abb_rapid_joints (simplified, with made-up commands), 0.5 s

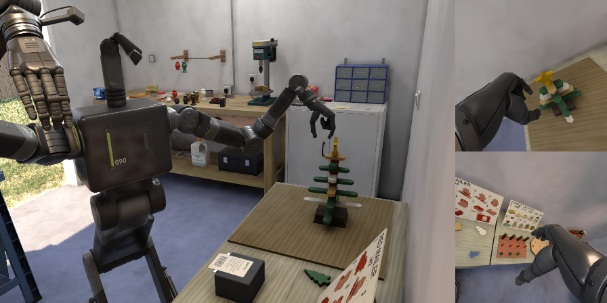R joints 123 45 -66 86 -95 111 -141, 439 -261 603, 0 0 -100, 100 0 0, 96, tips 15 -12 123, 21 106 124, 4 106 125, -13 107 122, -28 104 102. L joints 4 61 61 91 51 -107 1, 272 684 334, 7 -12 -99, -83 -55 1, 23, tips 15 -20 124, 15 -73 125, 6 -44 74, -10 -40 66, -22 -39 59. Torso joints 355. Base. Camera 1117 -381 739, -77 55 -33, 60 80 -4
T_ROB_R: MoveAbsJ [122.9,45.1,-65.7,86.0,-94.7,110.9,-140.7], v10, fine, tool0;
T_ROB_R: g_MoveTo 96.0;
T_ROB_R: Set_thumb [14.9,-12.0,123.1];
T_ROB_R: Set_index [21.1,105.6,124.2];
T_ROB_R: Set_middle [3.9,106.3,125.3];
T_ROB_R: Set_ring [-12.5,106.7,121.6];
T_ROB_R: Set_little [-28.2,104.3,102.2];
T_ROB_L: MoveAbsJ [4.1,61.1,61.1,90.7,50.6,-107.3,0.6], v10, fine, tool0;
T_ROB_L: g_MoveTo 23.3;
T_ROB_L: Set_thumb [15.2,-20.1,124.1];
T_ROB_L: Set_index [15.0,-73.2,125.2];
T_ROB_L: Set_middle [6.0,-43.6,74.2];
T_ROB_L: Set_ring [-10.0,-40.0,66.0];
T_ROB_L: Set_little [-21.6,-39.1,59.2];
Set_torso [354.8];
Set_base [0.0,0.0,0.0];

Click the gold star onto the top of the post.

Stop;
